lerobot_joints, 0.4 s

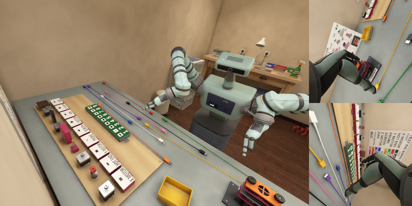R joints 158 52 -133 100 -129 90 -151, 639 -241 151, 2 -71 -71, 100 -1 3, 61, tips 13 -11 103, 13 89 104, 5 36 63. L joints 162 80 -124 113 -113 78 -157, 575 244 165, 3 28 -96, -98 18 2, 60, tips 13 11 103, 13 -88 104, 5 -36 63. Torso joints 86. Base. Camera 1148 174 565, -68 -52 -51, -66 74 12
{"right_j1.pos": 158.0, "right_j2.pos": 51.7, "right_j3.pos": -133.4, "right_j4.pos": 99.8, "right_j5.pos": -128.9, "right_j6.pos": 90.0, "right_j7.pos": -150.7, "right_grip.pos": 75, "right_thumb_x.pos": 12.7, "right_thumb_y.pos": -10.6, "right_thumb_z.pos": 103.2, "right_index_x.pos": 13.0, "right_index_y.pos": 88.8, "right_index_z.pos": 103.9, "right_middle_x.pos": 5.1, "right_middle_y.pos": 36.4, "right_middle_z.pos": 62.7, "left_j1.pos": 162.0, "left_j2.pos": 79.5, "left_j3.pos": -123.5, "left_j4.pos": 113.1, "left_j5.pos": -113.2, "left_j6.pos": 77.7, "left_j7.pos": -156.7, "left_grip.pos": 75, "left_thumb_x.pos": 12.8, "left_thumb_y.pos": 10.6, "left_thumb_z.pos": 103.2, "left_index_x.pos": 13.2, "left_index_y.pos": -88.4, "left_index_z.pos": 104.1, "left_middle_x.pos": 5.2, "left_middle_y.pos": -36.3, "left_middle_z.pos": 62.7, "t1.pos": 86.5, "forward.pos": 0.0, "left.pos": 0.0, "turn_left.pos": 0.0}

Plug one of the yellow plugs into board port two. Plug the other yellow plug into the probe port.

{"right_j1.pos": 157.9, "right_j2.pos": 51.7, "right_j3.pos": -133.4, "right_j4.pos": 99.7, "right_j5.pos": -128.9, "right_j6.pos": 90.0, "right_j7.pos": -150.6, "right_grip.pos": 75, "right_thumb_x.pos": 12.6, "right_thumb_y.pos": -10.3, "right_thumb_z.pos": 103.3, "right_index_x.pos": 12.9, "right_index_y.pos": 88.9, "right_index_z.pos": 104.2, "right_middle_x.pos": 4.9, "right_middle_y.pos": 36.3, "right_middle_z.pos": 63.1, "left_j1.pos": 165.7, "left_j2.pos": 76.5, "left_j3.pos": -129.4, "left_j4.pos": 112.0, "left_j5.pos": -132.7, "left_j6.pos": 93.7, "left_j7.pos": -164.7, "left_grip.pos": 75, "left_thumb_x.pos": 12.7, "left_thumb_y.pos": 10.3, "left_thumb_z.pos": 103.3, "left_index_x.pos": 13.4, "left_index_y.pos": -89.1, "left_index_z.pos": 104.2, "left_middle_x.pos": 4.9, "left_middle_y.pos": -36.3, "left_middle_z.pos": 63.1, "t1.pos": 86.9, "forward.pos": 0.1, "left.pos": 0.2, "turn_left.pos": 0.0}
